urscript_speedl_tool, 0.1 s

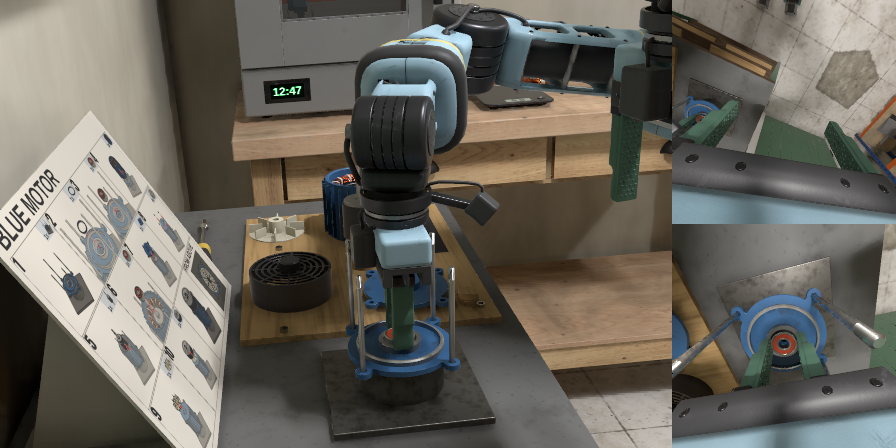R 43 404 728, 0 100 0, 10 0 -100, 31. L 248 228 579, 0 100 0, 29 0 -96, 110. Base. Camera 479, -2 36 93, 100 6 0

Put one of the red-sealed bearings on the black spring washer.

speedl(in_tool([0.000, 0.000, -0.010, 0.00, 0.00, 0.00]), a=5) # right
rq_move(148) # right
speedl(in_tool([0.000, 0.000, 0.000, 0.00, 0.00, 0.00]), a=5) # left
rq_move(0) # left
set_base([0.000, 0.000, 0.00])
